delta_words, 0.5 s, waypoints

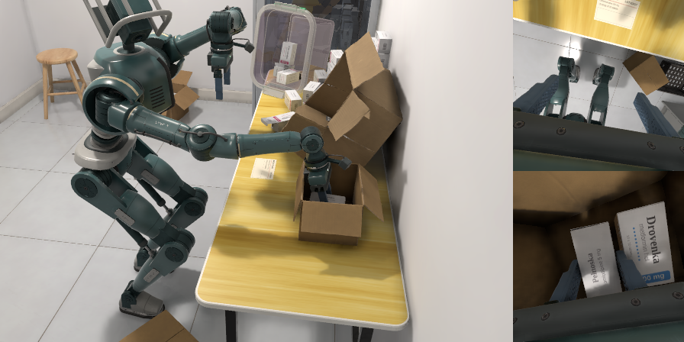R 219 823 1083, 29 95 -7, -25 0 -97, 51. L -100 594 1376, 0 100 0, -14 0 -99, 110. Camera 873, 1 55 83, 100 -1 0

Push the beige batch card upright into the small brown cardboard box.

R left 1 up 84 near 1 cw 1 L right 0
